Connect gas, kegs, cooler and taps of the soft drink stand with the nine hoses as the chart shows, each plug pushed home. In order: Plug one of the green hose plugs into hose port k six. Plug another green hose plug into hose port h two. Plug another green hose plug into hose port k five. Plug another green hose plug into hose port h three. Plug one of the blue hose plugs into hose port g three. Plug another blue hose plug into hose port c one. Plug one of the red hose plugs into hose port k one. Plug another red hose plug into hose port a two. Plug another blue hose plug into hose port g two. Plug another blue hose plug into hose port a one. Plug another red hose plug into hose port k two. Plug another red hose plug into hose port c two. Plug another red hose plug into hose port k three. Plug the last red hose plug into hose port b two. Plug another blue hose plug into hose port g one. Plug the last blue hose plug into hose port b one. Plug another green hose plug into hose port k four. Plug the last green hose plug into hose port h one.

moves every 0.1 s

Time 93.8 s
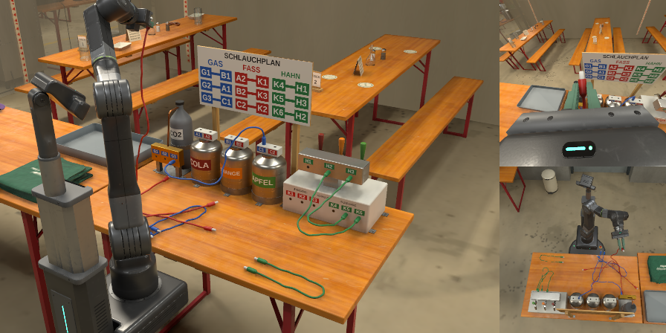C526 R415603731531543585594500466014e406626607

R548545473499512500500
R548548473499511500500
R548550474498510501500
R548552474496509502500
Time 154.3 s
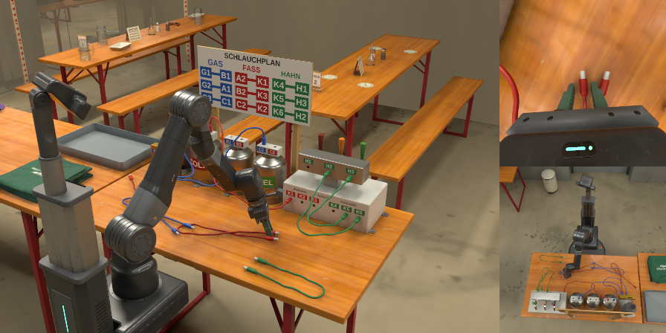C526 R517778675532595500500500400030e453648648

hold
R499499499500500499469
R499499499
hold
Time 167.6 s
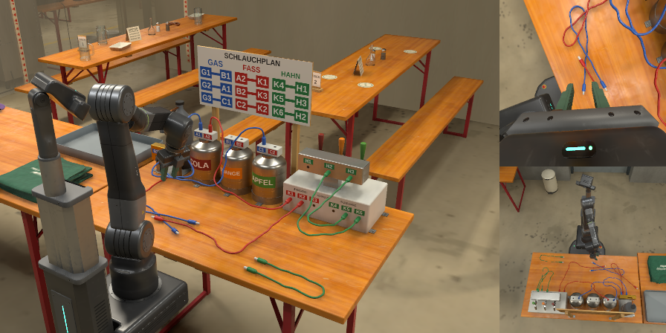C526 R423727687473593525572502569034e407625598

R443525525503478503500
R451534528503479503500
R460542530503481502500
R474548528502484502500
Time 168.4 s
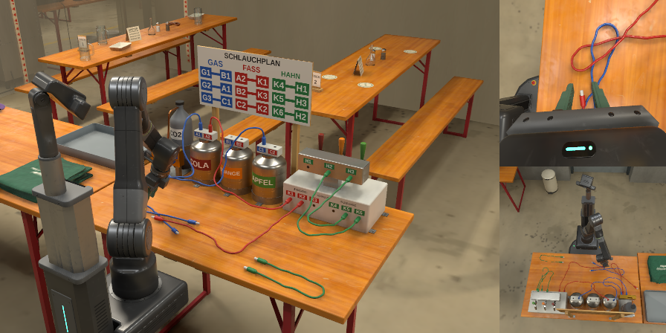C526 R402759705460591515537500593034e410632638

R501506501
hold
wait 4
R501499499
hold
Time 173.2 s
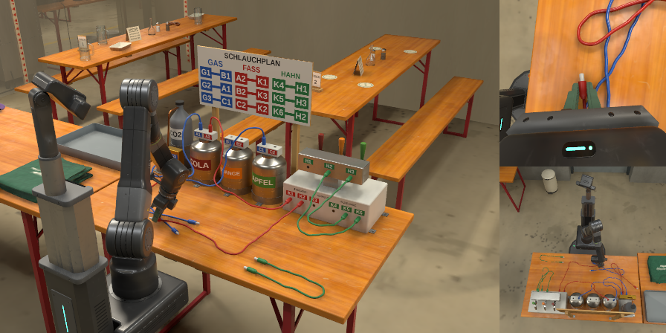C526 R410773695460590515534500594014e415637648

R496455488500499498500
R500446487500497493500
R505443489501494489500
R514442494501493485500
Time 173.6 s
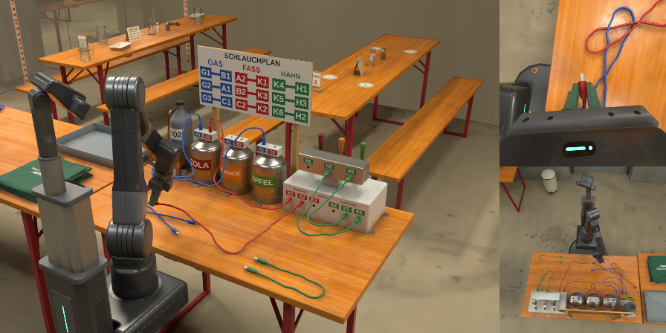C526 R409755691466593514531497595014e410628623

R522444499501493483500
R530448505501492481500
R538453510502492479500
R544458515503492478500
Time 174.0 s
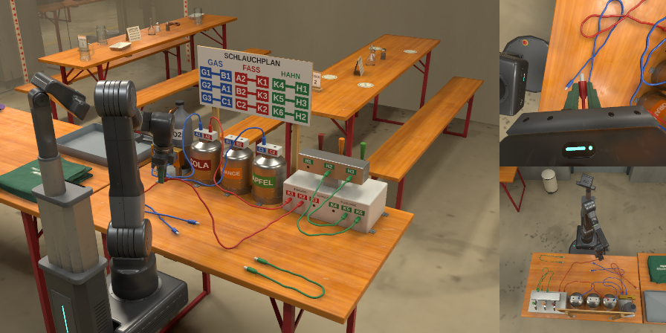C526 R420732691489598513518489598014e408626606

R548463519503491477500
R551469522503491476500
R553474524503491476500
R555477526503491476500
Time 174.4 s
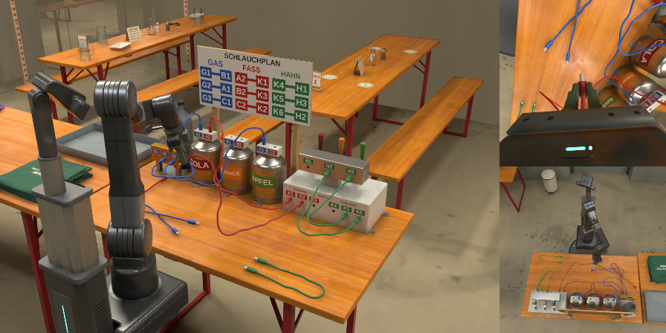C526 R443715700523596519499481598014e408626606

R555480528503491476500
R555483529503491476500
R555486529503491476500
R554488529503491476500
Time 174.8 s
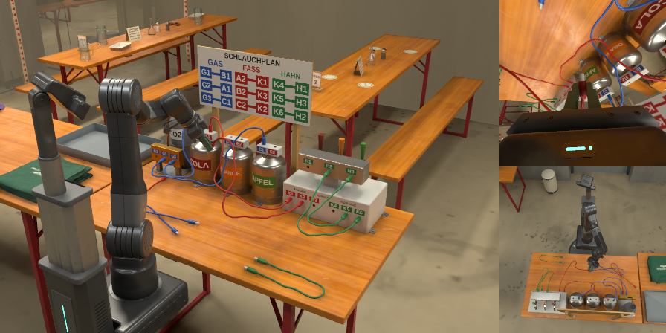C526 R466708712550582527480481596014e410626615

R554490529503491477500
R553492530502491479500
R552494530501491480500
R552496530501491482500
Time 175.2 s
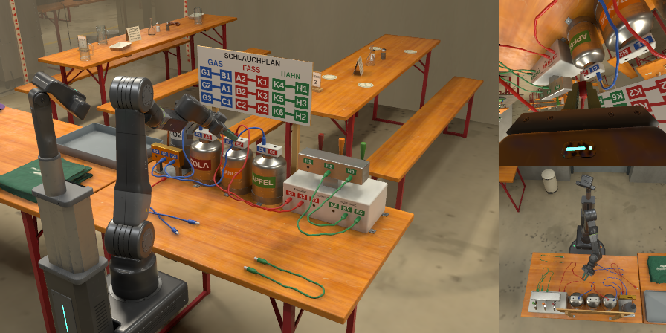C526 R489703724569563536463488592014e416629627

R552499529500492483500
R552501529500493484500
R551504530500493486500
R548509528500495491500
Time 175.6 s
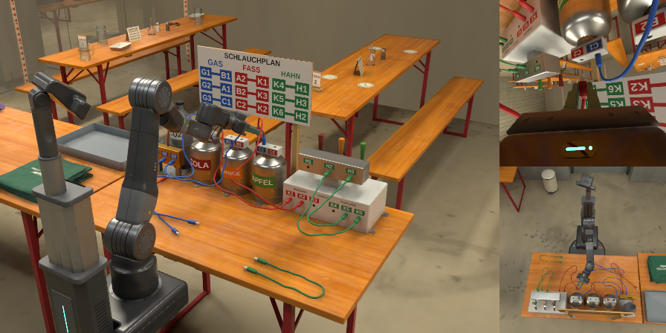C526 R510703736577546543453498588014e428635640

R542513523
R529516516
R517515509
R507509503
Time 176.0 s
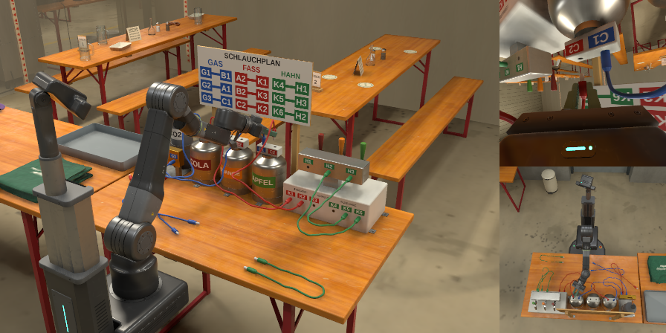C526 R523708744578544544451499587014e437641649

R502503500
hold
hold
hold
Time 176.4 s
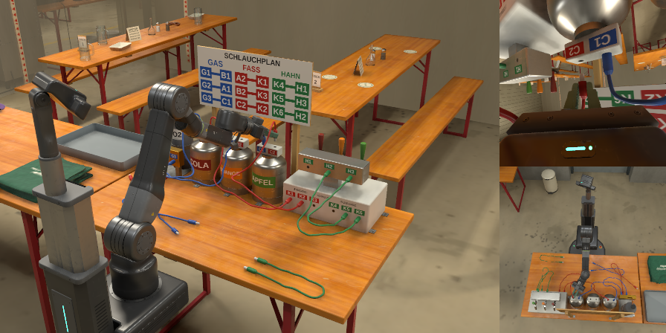C526 R524710744578544545451499587014e438642649

hold
hold
R499505500
R499510500
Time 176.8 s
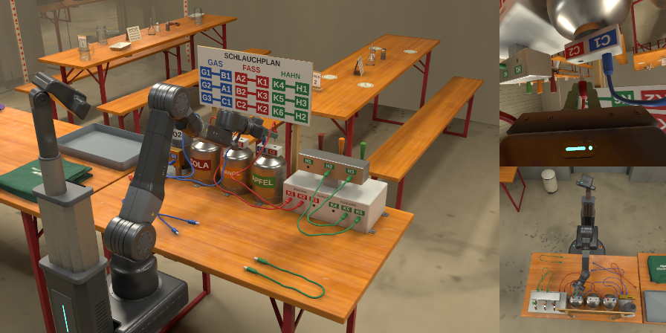C526 R524710744578544545451499587014e438642650

R499512500
R500510499499499500500
R500508499
R500507499
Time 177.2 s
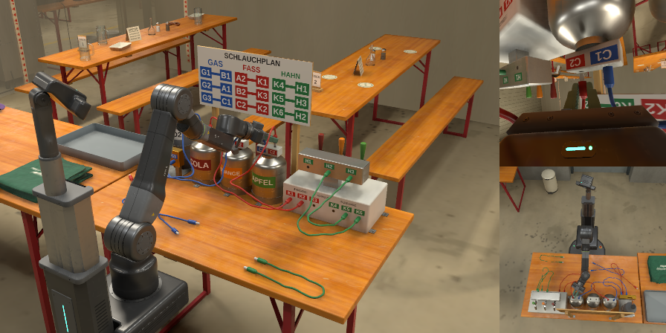C526 R524716744578544545450500587014e439643651

R499507500500500501500
R499508500
R500509500499500501500
R500511500
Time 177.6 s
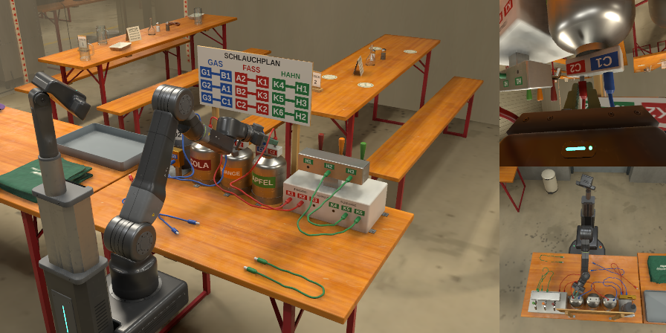C526 R524718744578545544451500587014e440644652

R500511500499500502500
R500513500
R500514500
R500516500
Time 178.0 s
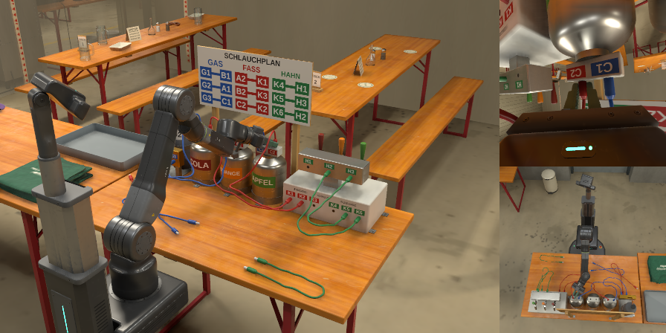C526 R524720744578544544451499587014e441645653

hold
hold
hold
hold
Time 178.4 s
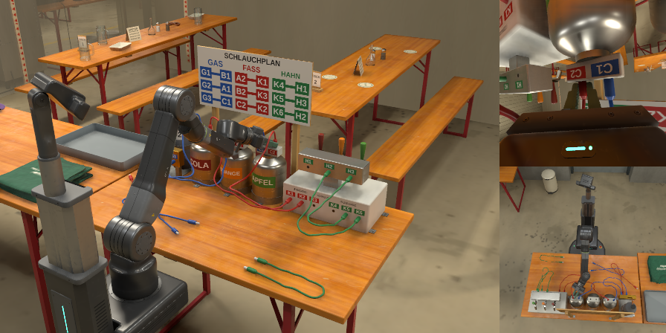C526 R524720744578544544451500587014e441645653

R500508500498499502500
R499504500499499501500
R499501499
R499498499500500500500
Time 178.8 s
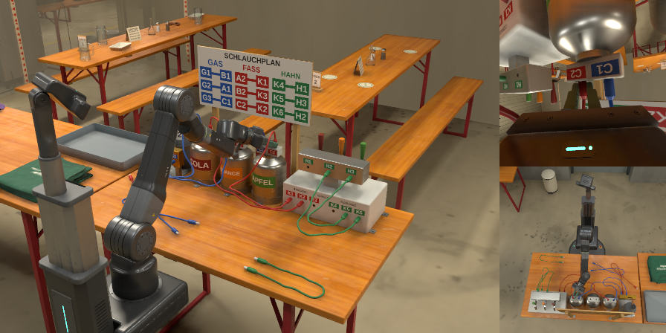C526 R524720744578544545450500587014e441645652

hold
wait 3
R499498499500500500515
hold
hold
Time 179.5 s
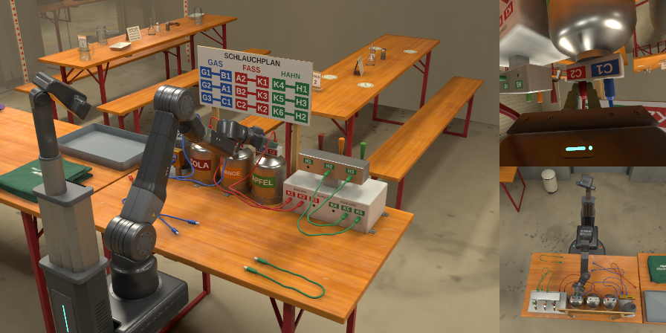C526 R524720744578544545450500587014e441644652

hold
hold
R500500500
hold
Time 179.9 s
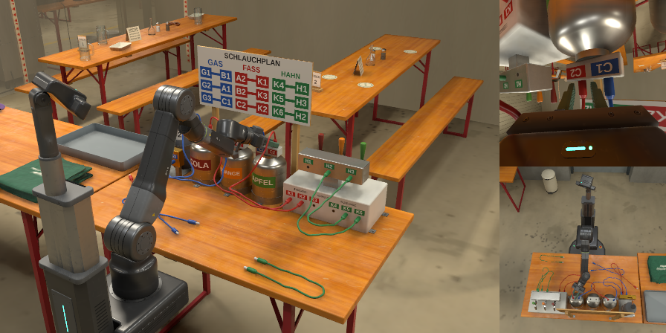C526 R524720744578544545450500587029e441644652

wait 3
R499499499
hold
hold
R489493493500500500504
R478487486
R466481478
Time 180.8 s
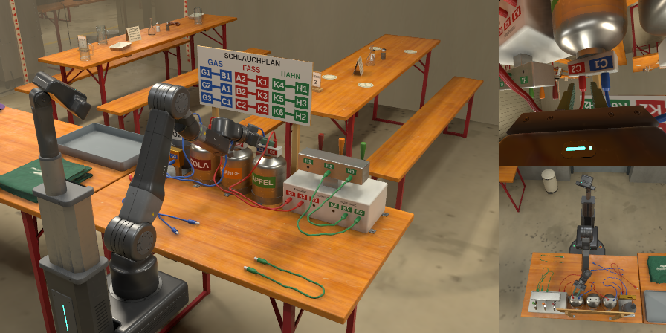C526 R518716741578544545450500587029e438642649

R460481471
R455482464
R454486457
R454489454503502502500
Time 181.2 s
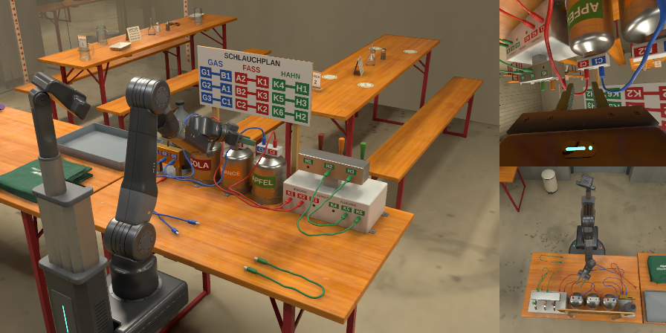C526 R499709725578543545450499587033e425632634

R455491453506503505500
R455493454509505508500
R453494456512507510500
R449497463514508512500
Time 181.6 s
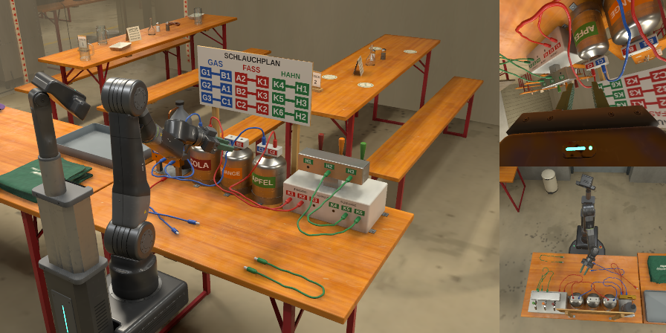C526 R479706707577545546459480589033e413626613

R445500472515509513500
R443504482515509514500
R441507491515509515500
R441509500515509516500
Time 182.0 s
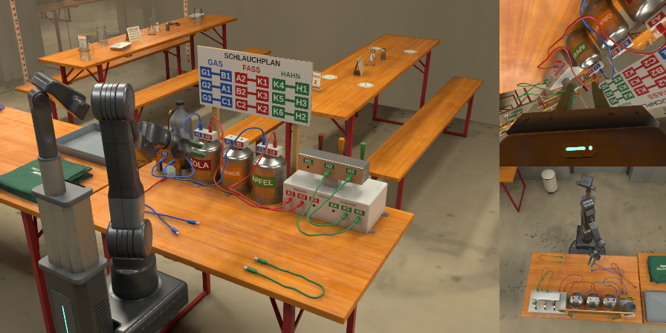C526 R454708700573550547477453585033e408625600

R441510507514510517500
R442512514514510518500
R443513518514510519500
R445514521513510520500
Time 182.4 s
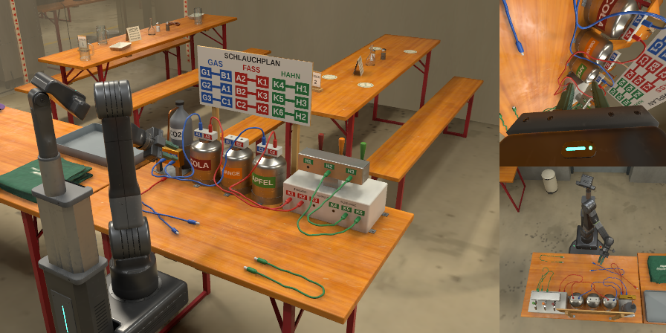C526 R430712706566557548503433575033e407626605

R446515524512510520500
R447516527512510521500
R448517529511511522500
R450518532510511522500
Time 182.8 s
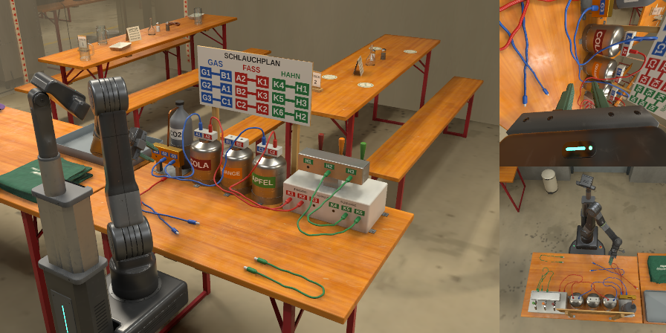C526 R410718716557566549531427561033e400627617

R451519535509510523500
R454521537508510523500
R457522540506510523500
R461524543505510523500
